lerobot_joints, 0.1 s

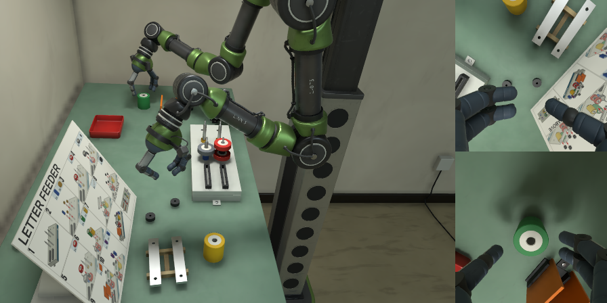R joints 39 10 94 39 -94 107, 480 -453 82, -1 1 -100, -76 -65 0, 72, tips 0 -45 145, 12 44 147, -12 43 147. L joints 0 -20 141 -21 -86 -152, 362 257 177, 0 0 -100, 84 54 0, 32, tips 0 25 130, 12 -24 131, -12 -24 131. Torso joints 681. Base. Camera 324 1027 773, -13 -82 -55, -99 9 9
{"right_j1.pos": 38.9, "right_j2.pos": 10.0, "right_j3.pos": 93.9, "right_j4.pos": 39.4, "right_j5.pos": -94.2, "right_j6.pos": 107.4, "right_grip.pos": 57, "right_thumb_x.pos": 0.0, "right_thumb_y.pos": -45.3, "right_thumb_z.pos": 145.3, "right_index_x.pos": 11.5, "right_index_y.pos": 43.6, "right_index_z.pos": 146.8, "right_middle_x.pos": -11.5, "right_middle_y.pos": 43.4, "right_middle_z.pos": 146.7, "left_j1.pos": -0.3, "left_j2.pos": -19.9, "left_j3.pos": 140.9, "left_j4.pos": -20.7, "left_j5.pos": -86.2, "left_j6.pos": -152.0, "left_grip.pos": 25, "left_thumb_x.pos": 0.0, "left_thumb_y.pos": 24.7, "left_thumb_z.pos": 129.8, "left_index_x.pos": 11.5, "left_index_y.pos": -24.1, "left_index_z.pos": 131.0, "left_middle_x.pos": -11.5, "left_middle_y.pos": -24.0, "left_middle_z.pos": 130.7, "t1.pos": 680.8, "forward.pos": 0.0, "left.pos": 0.0, "turn_left.pos": 0.0}

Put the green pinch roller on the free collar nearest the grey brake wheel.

{"right_j1.pos": 38.9, "right_j2.pos": 10.0, "right_j3.pos": 93.6, "right_j4.pos": 39.3, "right_j5.pos": -93.6, "right_j6.pos": 107.0, "right_grip.pos": 57, "right_thumb_x.pos": 0.0, "right_thumb_y.pos": -44.9, "right_thumb_z.pos": 146.0, "right_index_x.pos": 11.5, "right_index_y.pos": 43.5, "right_index_z.pos": 146.8, "right_middle_x.pos": -11.5, "right_middle_y.pos": 43.8, "right_middle_z.pos": 146.7, "left_j1.pos": -0.4, "left_j2.pos": -19.9, "left_j3.pos": 140.8, "left_j4.pos": -20.8, "left_j5.pos": -86.2, "left_j6.pos": -151.9, "left_grip.pos": 25, "left_thumb_x.pos": 0.0, "left_thumb_y.pos": 24.6, "left_thumb_z.pos": 129.9, "left_index_x.pos": 11.5, "left_index_y.pos": -24.6, "left_index_z.pos": 130.9, "left_middle_x.pos": -11.5, "left_middle_y.pos": -24.1, "left_middle_z.pos": 130.6, "t1.pos": 680.8, "forward.pos": 0.0, "left.pos": 0.1, "turn_left.pos": 0.0}
